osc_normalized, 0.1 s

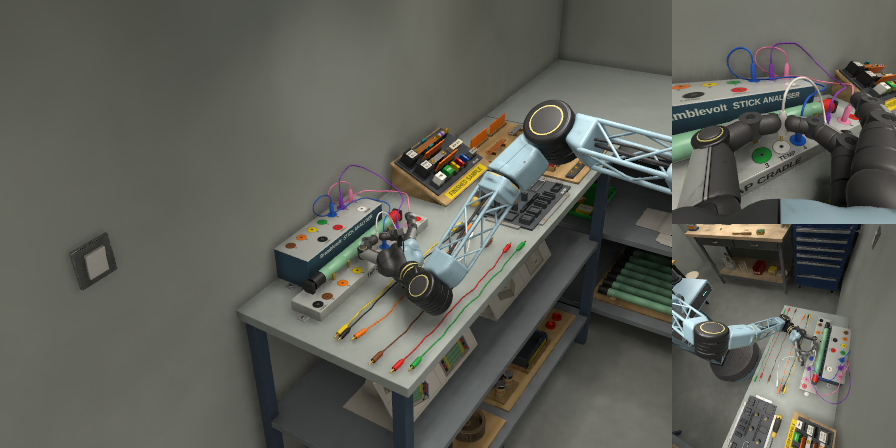R 912 -48 79, 80 -60 -1, -60 -80 0, 3, tips 0 -16 159, 30 94 176, 0 11 160, -30 95 176. Base. Camera 141 1331 1099, 46 -71 -52, -86 -51 -7

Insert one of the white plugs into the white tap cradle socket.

[0.000, 0.000, 0.000, 0.000, 0.000, 0.000, 1.00, 0.000, 0.000, 0.000, 0.000, 0.000, 0.000, 0.000, 0.000, 0.000, 0.000, 0.000, 0.000, 0.000, 0.000, 0.000]
